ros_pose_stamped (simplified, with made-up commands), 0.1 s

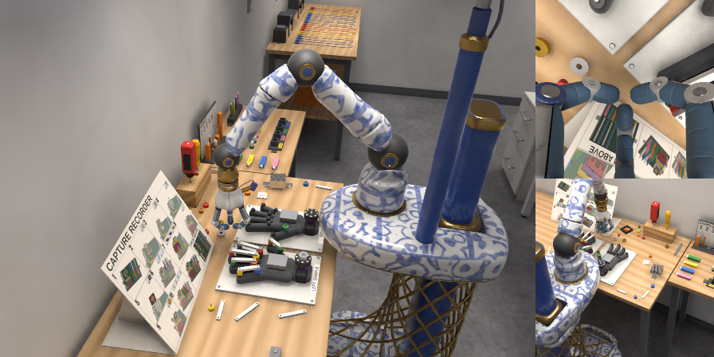R 495 93 82, -3 -2 -100, -29 96 -1, 13, tips 0 -15 133, 13 8 132, -13 7 132. Base. Camera 192 1242 1013, 14 -83 -54, -98 -18 3
pose: {position: {x: 0.4952, y: 0.0931, z: 0.0819}, orientation: {x: 0.148, y: -0.989, z: 0.007, w: 0.016}}
gripper: {position: 0.0134}
thumb: {thumb_x: 0.0000, thumb_y: -0.0147, thumb_z: 0.1326}
index: {index_x: 0.0130, index_y: 0.0075, index_z: 0.1321}
middle: {middle_x: -0.0127, middle_y: 0.0070, middle_z: 0.1323}
base: {forward: 0.0000, left: 0.0000, turn_left: 0.000}

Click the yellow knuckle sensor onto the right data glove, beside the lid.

pose: {position: {x: 0.5185, y: 0.0663, z: 0.0757}, orientation: {x: 0.065, y: -0.998, z: 0.014, w: 0.016}}
gripper: {position: 0.0133}
thumb: {thumb_x: 0.0000, thumb_y: -0.0145, thumb_z: 0.1322}
index: {index_x: 0.0133, index_y: 0.0076, index_z: 0.1323}
middle: {middle_x: -0.0129, middle_y: 0.0071, middle_z: 0.1325}
base: {forward: 0.0000, left: -0.0001, turn_left: 0.000}
